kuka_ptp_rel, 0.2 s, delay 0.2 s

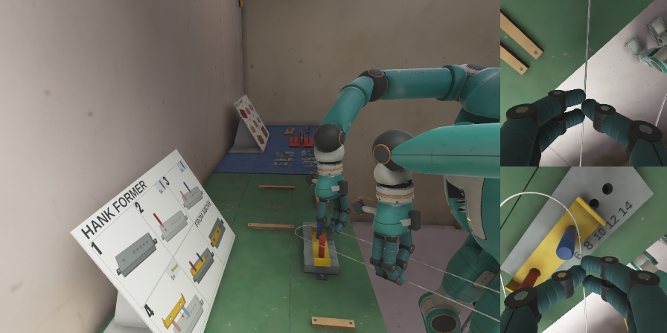R joints 106 11 -99 60 -65 66 18, 467 115 71, -9 9 -99, -71 -70 0, 0, tips 0 -6 144, 12 5 144, -12 6 144. L joints 75 82 -73 116 -90 84 -85, 380 330 105, -9 10 -99, -72 -69 0, 0, tips 0 6 144, 12 -6 144, -12 -6 144. Torso joints 477. Base. Camera 572 841 494, 14 -93 -33, -99 -13 -3

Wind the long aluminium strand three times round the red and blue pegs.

R: PTP_REL {A1 -1.36, A2 -0.92, A3 0.78, A4 -2.90, A5 0.72, A6 1.68, A7 -5.35}
L: PTP_REL {A1 0.11, A2 -0.72, A3 -0.06, A4 0.97, A5 0.94, A6 1.11, A7 4.27}
